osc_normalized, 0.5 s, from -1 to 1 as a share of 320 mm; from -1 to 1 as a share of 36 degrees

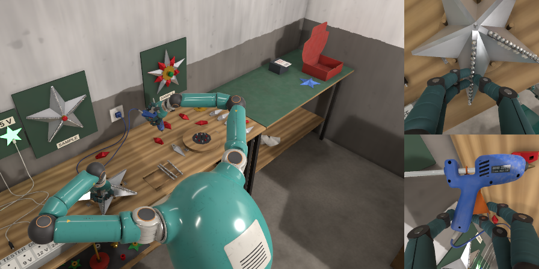R 709 -223 174, 69 26 -67, -72 30 -63, 40, tips 0 -38 146, 12 35 147, -12 3 147. L 457 226 74, 24 -9 -97, -55 -83 -6, 3, tips 0 10 145, 12 -10 146, -12 -10 146. Base. Camera -544 591 1223, 56 -55 -62, -69 -73 2

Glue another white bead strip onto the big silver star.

[0.000, 0.000, 0.000, 0.000, 0.000, 0.000, 0.61, 0.000, 0.000, 0.000, 0.000, 0.000, 0.000, 0.000, 0.000, 0.000, 0.006, -0.005, -0.038, 0.000, 0.000, 0.000, 0.99, 0.000, 0.041, 0.018, 0.000, -0.033, 0.014, 0.000, -0.034, 0.013, 0.000, 0.000, 0.000]
